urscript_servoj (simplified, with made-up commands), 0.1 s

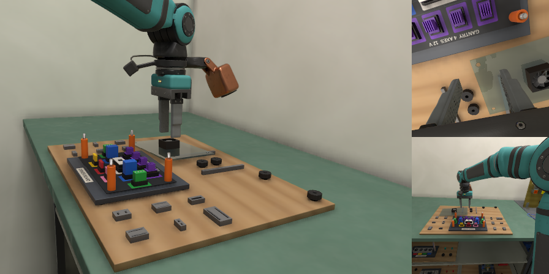R joints -47 7 99 -2 75 31, 513 476 93, 1 -3 -100, -28 96 -4, 53. Camera 411 -262 256, 24 94 -23, 97 -23 5
servoj([-0.8221, 0.1215, 1.7244, -0.0346, 1.3084, 0.5467])
rq_move(133)

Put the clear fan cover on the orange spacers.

servoj([-0.8817, 0.2271, 1.6201, -0.0409, 1.3193, 0.5553])
